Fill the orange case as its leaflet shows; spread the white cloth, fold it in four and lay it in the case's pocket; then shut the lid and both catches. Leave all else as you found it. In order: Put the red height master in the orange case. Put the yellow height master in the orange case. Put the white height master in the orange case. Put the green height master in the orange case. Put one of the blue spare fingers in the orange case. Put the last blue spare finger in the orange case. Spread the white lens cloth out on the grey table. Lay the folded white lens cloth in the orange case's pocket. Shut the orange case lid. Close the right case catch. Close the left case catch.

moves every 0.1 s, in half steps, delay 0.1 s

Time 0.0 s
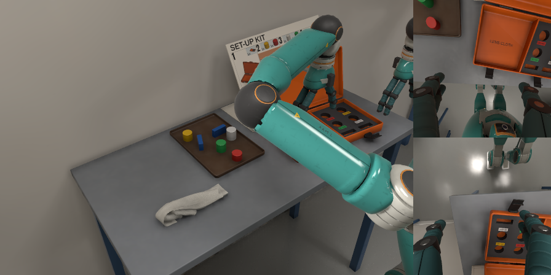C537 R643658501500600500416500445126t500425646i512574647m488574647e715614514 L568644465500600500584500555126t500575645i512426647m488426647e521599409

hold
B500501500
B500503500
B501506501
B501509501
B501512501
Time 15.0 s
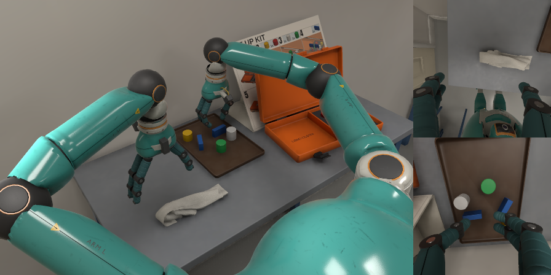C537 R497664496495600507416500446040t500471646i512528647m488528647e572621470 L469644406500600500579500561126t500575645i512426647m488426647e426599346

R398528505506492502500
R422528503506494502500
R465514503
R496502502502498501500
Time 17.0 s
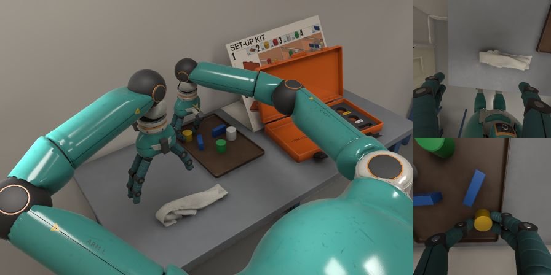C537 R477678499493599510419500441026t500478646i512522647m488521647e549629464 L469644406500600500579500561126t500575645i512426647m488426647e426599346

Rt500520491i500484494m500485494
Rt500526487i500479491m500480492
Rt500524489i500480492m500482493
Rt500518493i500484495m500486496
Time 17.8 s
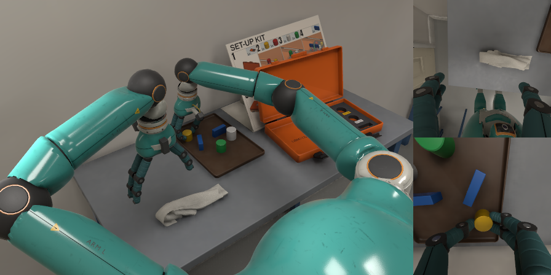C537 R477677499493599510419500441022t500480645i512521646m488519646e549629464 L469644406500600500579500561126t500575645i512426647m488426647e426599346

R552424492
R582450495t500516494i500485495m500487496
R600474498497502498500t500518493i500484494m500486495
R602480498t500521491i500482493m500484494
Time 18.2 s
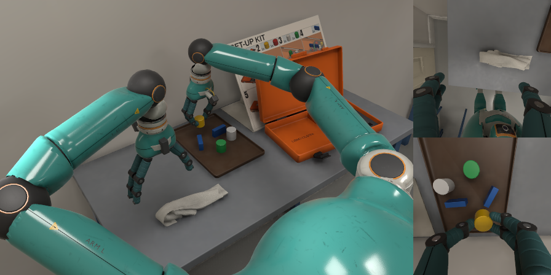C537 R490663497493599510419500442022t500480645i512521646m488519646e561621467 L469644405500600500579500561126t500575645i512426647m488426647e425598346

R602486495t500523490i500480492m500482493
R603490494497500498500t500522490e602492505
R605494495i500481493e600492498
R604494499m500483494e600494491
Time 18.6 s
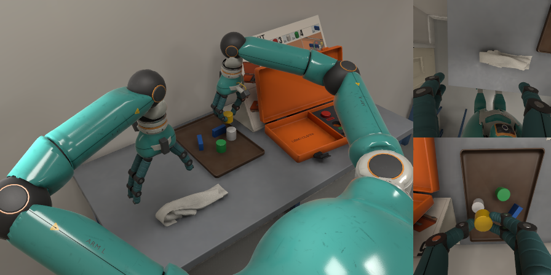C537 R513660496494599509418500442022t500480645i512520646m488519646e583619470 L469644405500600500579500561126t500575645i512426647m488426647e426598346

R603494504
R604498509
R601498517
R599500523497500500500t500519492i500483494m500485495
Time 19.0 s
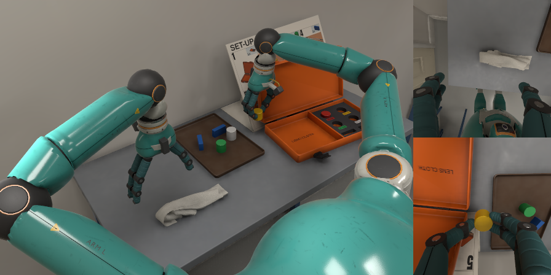C537 R536659497494599509418500442022t500480645i512520646m488519646e605619467 L469644406500600500579500561126t500575645i512426647m488426647e426599346

R599502528t500517493i500484494m500487495
R597502534t500515494i500486495m500488496
R595502537
R595504537501500498500
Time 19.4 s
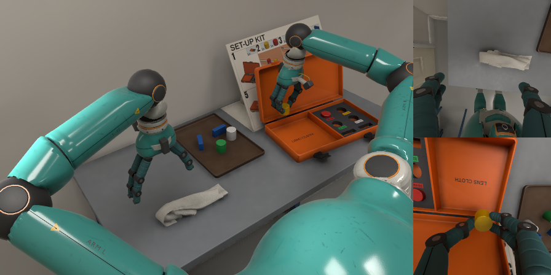C537 R558659504494600507418499442022t500480645i512520646m488519646e621618461 L469644406500600500579500561126t500575645i512426647m488426647e426599346

R595506540
R594506542503500500500
R594506542
R594506542503500500500
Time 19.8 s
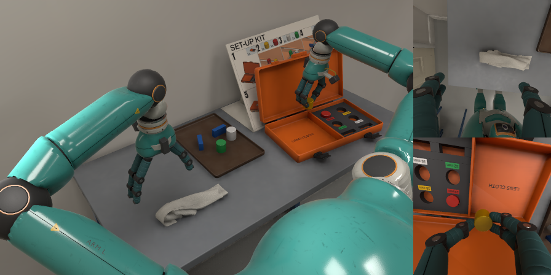C537 R579660513494599508419500442022t500480645i512520646m488519646e631617454 L469644406500600500579500561126t500575645i512426647m488426647e426599346

R592508541
R594512539502500501500
R591522539
R585530537503500500500
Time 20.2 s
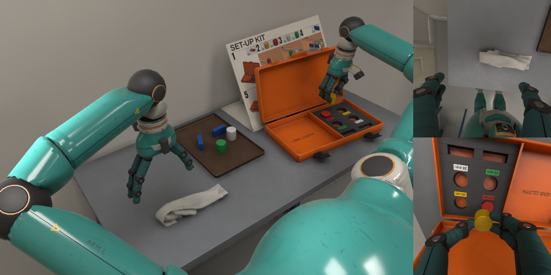C537 R601663521493599509419500442022t500480645i512520646m488519646e636616450 L469644406500600500579500561126t500575645i512426647m488426647e426599346

R556540525t500518493i500484494m500486495
R529544512t500520492i500482494m500485495
R509528504t500522491i500481493m500483494
Rt500521491m500484494
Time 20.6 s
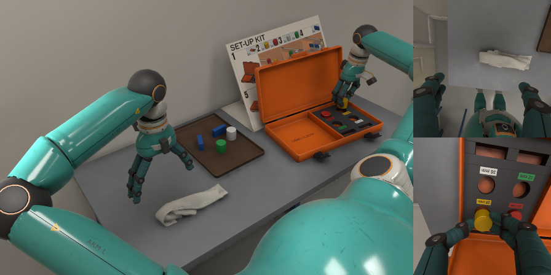C537 R611672526493599510419500442022t500480645i512520646m488519646e637617449 L469644406500600500579500561126t500575645i512426647m488426647e426599346

Rt500518493i500484494m500486495
Rt500515494i500486495m500488496
hold
R498504499
R498510499
R500514497
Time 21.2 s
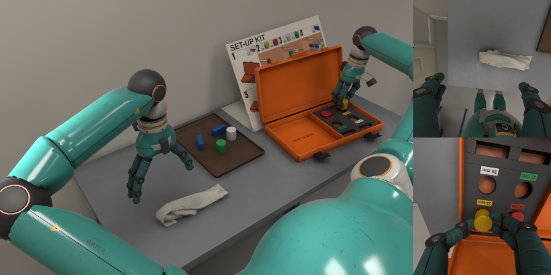C537 R611672526493599510419500442022t500480645i512520646m488519646e638617449 L469644406500600500579500561126t500575645i512426647m488426647e426599346

R498516499
R500516500
R500516500
hold
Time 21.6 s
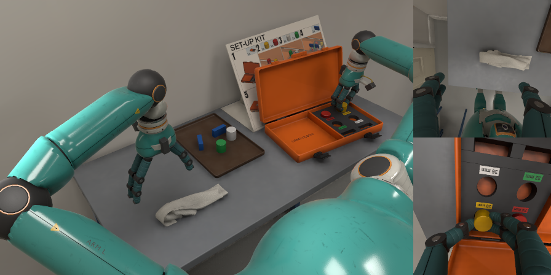C537 R611676526493599510419501442022t500480645i512520646m488519646e638617449 L469644406500600500579500561126t500575645i512426647m488426647e426599346

R500502500
Rt500516494
Ri500485495
Rt500513496i500489497m500490497
Rt500504499i500496499m500497499
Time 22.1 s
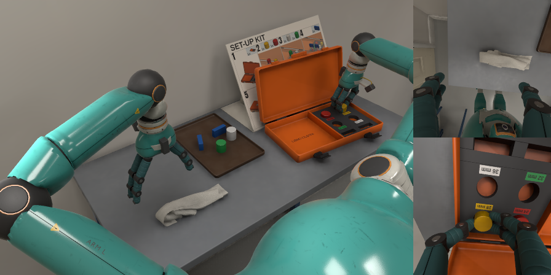C537 R611677526493599510419500442022t500480645i512520646m488519646e638617449 L469644405500600500579500561126t500575645i512426647m488426647e426599346

Rt500499500i500501500m500501500
Rt500498499i500502500m500502500
Rt500498499i500503500m500503500
Ri500503500
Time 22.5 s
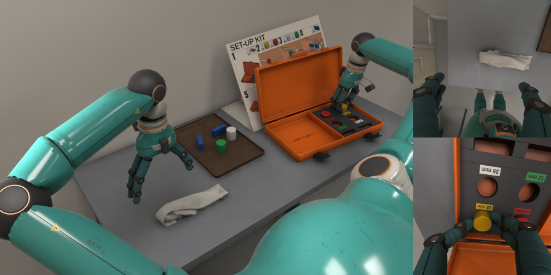C537 R611677526493599510419500442027t500477645i512521646m488521646e638617449 L469644406500600500579500561126t500575645i512426647m488426647e426599346

R500496500
R500472500i500503500
R495448496498500499500t500496500i500505500m500505500
R468450486489494491500
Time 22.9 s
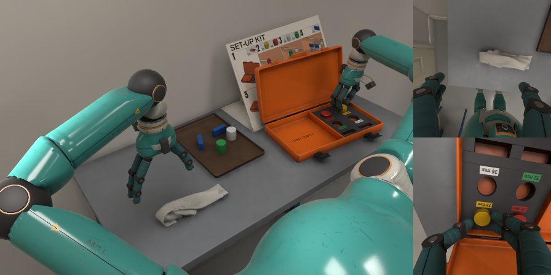C537 R611671525493599510419500442032t500475645i512525646m488523646e638617449 L469644406500600500579500561126t500575645i512426647m488426647e426599346

R439466474481486485500t500496501i500503501
R421480465486482489500
R414490457495482496500m500501500
R413494453498482499500
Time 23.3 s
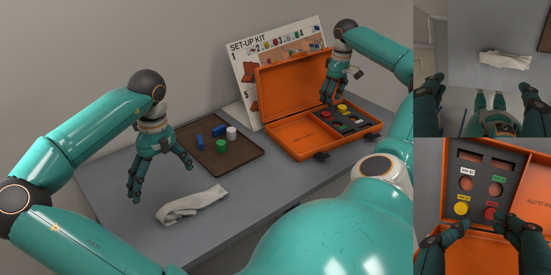C537 R597666519500600500425500434039t500471645i512528647m488527646e632619454 L468644406500600500579500561126t500575645i512426647m488426647e426599346

R411498452500482500500
R411500455499482502500
R411500455499484502500
R410498456500484500500
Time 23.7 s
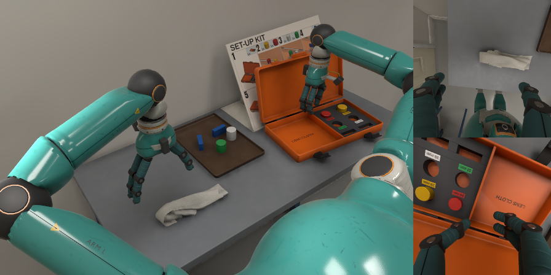C537 R577665509500600500435500424039t500471646i512528647m488527646e630619456 L469644406500600500579500561126t500575645i512426647m488426647e426599346

R411498455500482500500e465504523
R411498455499482502500e459502524
R411498455499482502500e452504526
R412500457498482499500
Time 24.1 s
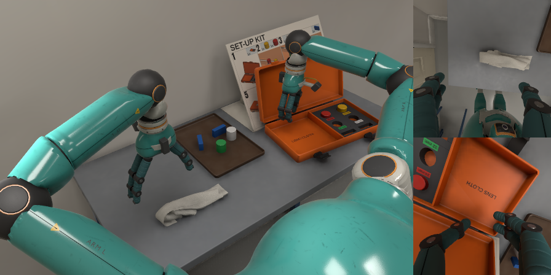C537 R557665499500600501446500416039t500471646i512528647m488527646e622621461 L469644405500600500579500561126t500575645i512426647m488426647e426599346

R410500459500482500500
R407502467499482502500
R406506478499480502500
R404510497500480500500
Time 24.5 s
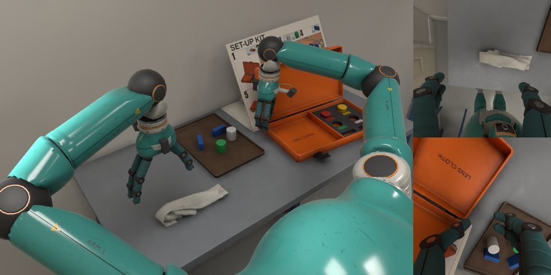C537 R537665491500600500458500409039t500471646i512528647m488527646e608623467 L469644405500600500579500561126t500575645i512426647m488426647e426599346

R403514514500480500500
R407518532500480500500e404508510
R420518542502484501500
R454510527502490501500
